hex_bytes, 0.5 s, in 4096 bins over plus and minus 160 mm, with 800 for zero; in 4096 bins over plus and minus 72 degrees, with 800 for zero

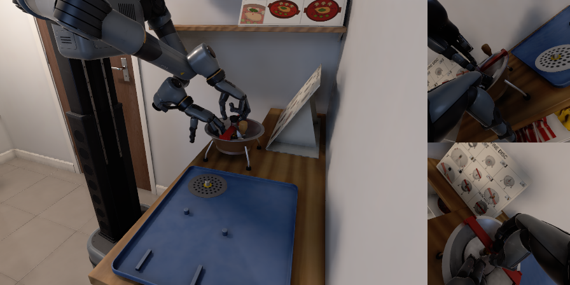R 64 316 820, -3 100 0, 100 3 -8, 36, tips 17 21 124, 26 73 125, 6 73 125, -13 41 65. L -29 409 832, 16 98 -6, -95 17 27, 96, tips 17 13 122, 29 -105 124, 6 -107 125, -18 -107 121. Base. Camera 467, 0 45 89, 100 1 0

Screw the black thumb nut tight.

7FC7EE8088007F73AEA09800800800800800800800800800800800800800800800800800800154800800800800800800800800800800800800800800800
